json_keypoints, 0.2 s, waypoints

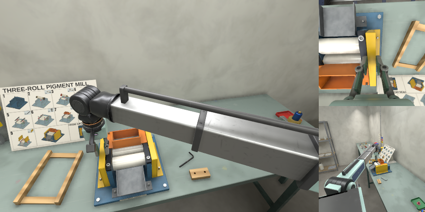R 780 -469 144, -1 0 -100, 100 1 -1, 22. Base. Camera 666 -21 648, -19 -79 -58, -98 22 1
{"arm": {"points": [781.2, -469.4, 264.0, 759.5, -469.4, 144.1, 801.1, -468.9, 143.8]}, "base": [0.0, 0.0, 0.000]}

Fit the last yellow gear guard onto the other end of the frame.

{"arm": {"points": [781.2, -469.4, 260.9, 762.4, -469.4, 141.1, 798.1, -468.9, 140.8]}, "base": [0.1, 0.0, 0.000]}
